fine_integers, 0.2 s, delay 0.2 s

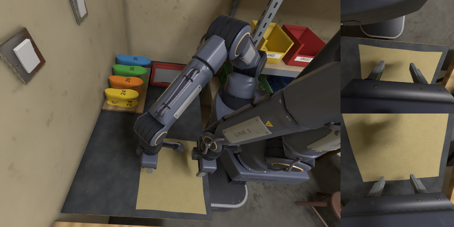R 445 190 834, 0 -1 -100, 1 100 -1, 66. L 263 191 832, 0 -2 -100, 0 100 -2, 66. Base. Camera 423 419 1414, -6 -62 -78, -99 -4 10
44526,19015,83422,-158,-31369,203,6633,26346,19107,83239,45,31414,-267,6575,0,0,0

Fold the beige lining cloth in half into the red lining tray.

44543,19931,81425,-150,-31392,131,6633,26477,20061,81334,54,31411,-137,6575,17,-15,-3
